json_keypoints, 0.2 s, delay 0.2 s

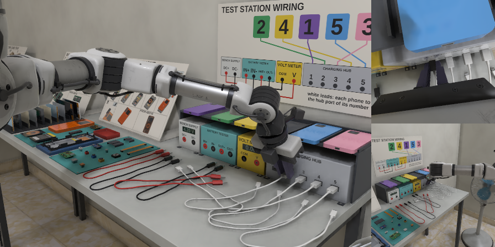R 833 -291 42, 48 -15 -86, -29 -96 0, 15. Camera -11 -479 407, 84 47 -27, 49 -87 -1
{"arm": {"points": [775.0, -273.0, 145.8, 837.8, -274.0, 42.1, 827.6, -307.3, 42.1]}}

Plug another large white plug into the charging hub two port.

{"arm": {"points": [772.7, -272.4, 148.4, 837.7, -266.3, 44.7, 823.1, -313.9, 44.7]}}
